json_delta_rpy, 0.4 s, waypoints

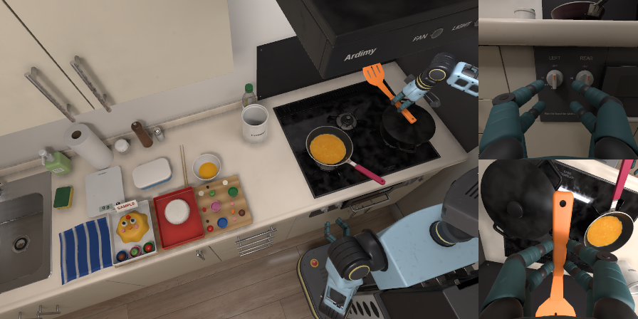R 527 -229 1150, 15 5 -99, -29 96 0, 15, tips 19 -13 130, 19 18 131, -19 15 131, -19 -14 130. L 246 76 734, 100 0 0, 0 -100 0, 39, tips 19 27 131, 19 -28 131, -19 -28 131, -19 27 131. Base. Camera 45 521 2061, 44 -9 -89, -29 -95 -5

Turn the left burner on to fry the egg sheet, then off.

{"right": {"position": {"x": 0.0, "y": 0.0, "z": 0.2}, "grip": 0.00, "thumb": {"thumb_x": -0.2, "thumb_y": 25.3, "thumb_z": -13.2}, "index": {"index_x": 0.0, "index_y": -41.7, "index_z": -28.0}, "middle": {"middle_x": 0.0, "middle_y": -43.8, "middle_z": -35.8}, "ring": {"ring_x": 0.0, "ring_y": 40.3, "ring_z": -29.1}}, "left": {"position": {"x": -0.1, "y": 0.0, "z": 0.1}, "thumb": {"thumb_x": 0.0, "thumb_y": -0.1, "thumb_z": 0.0}, "index": {"index_x": 0.0, "index_y": -0.6, "index_z": 0.1}, "middle": {"middle_x": 0.0, "middle_y": 0.2, "middle_z": 0.0}, "ring": {"ring_x": 0.0, "ring_y": -0.2, "ring_z": 0.0}}, "base": {"forward": 0.0, "left": 0.2, "turn_left": 0.0}}
